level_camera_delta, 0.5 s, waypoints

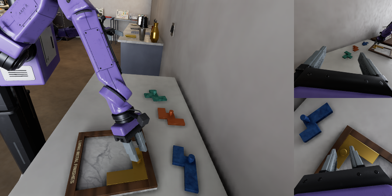R 9 411 339, 38 89 -25, -55 0 -84, 38. L -193 194 1112, 81 7 -59, -59 15 -79, 94. Base. Camera 482, 5 51 86, 100 -9 0

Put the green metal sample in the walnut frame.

R500448500500500500517 L500500500 B500500500
